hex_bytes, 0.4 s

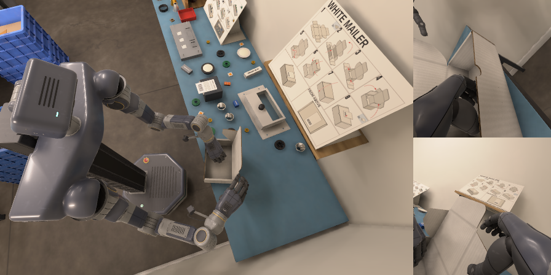R 94 821 126, 35 64 68, 48 -75 46, 75, tips 15 2 124, 22 92 125, 4 92 125, -13 93 122, -27 91 108. L 32 1004 311, 30 95 12, -29 -2 96, 31, tips 15 -24 124, 21 -70 125, 4 -70 125, -12 -71 122, -27 -73 109. Base. Camera 1824, -2 93 38, 100 2 0

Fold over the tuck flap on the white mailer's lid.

76C8EA7C962B9A2AAF371800800800800800800800800800800800800800800800800800800800800800AC9800800800800800800800800800800800800800800800800800800
